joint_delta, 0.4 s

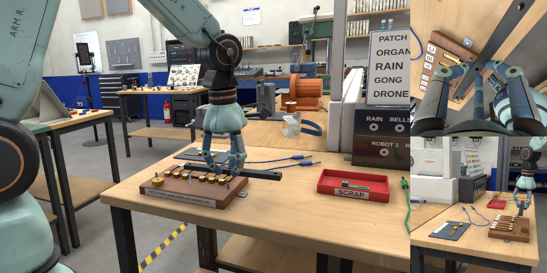R joints 36 8 119 9 43 140, 315 -235 90, 4 -2 -100, -100 4 -4, 27, tips 0 -20 148, 19 13 148, -19 12 149. Torso joints 226. Base. Camera -289 -466 332, 88 41 -25, 41 -91 -6

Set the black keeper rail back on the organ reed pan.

R363470554476472650486t500507498i499495499m504493498 B500500500
